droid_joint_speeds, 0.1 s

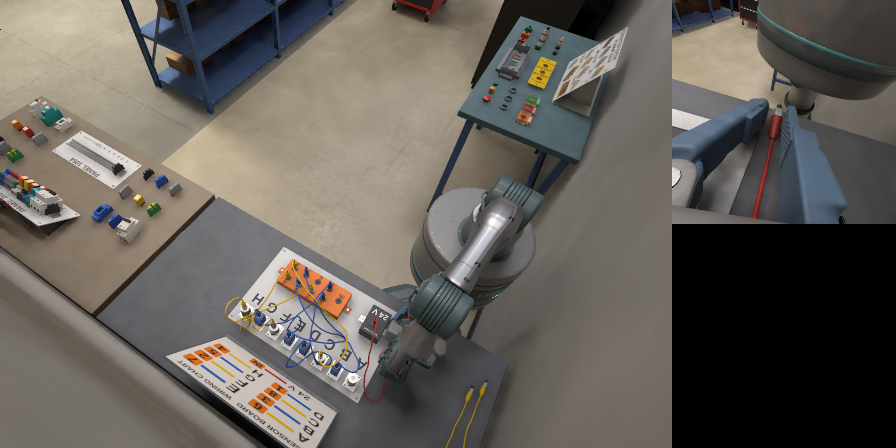R joints 54 77 101 -12 67 2, 136 -223 19, -68 60 -43, 67 74 -4, 21. Torso joints 400. Base. Camera 493 -655 1254, -52 18 -84, 25 97 5

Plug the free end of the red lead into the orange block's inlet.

[0.02, -0.01, 0.00, 0.00, -0.02, -0.04, 0.77, 0.000, 0.000, 0.000, 0.00]
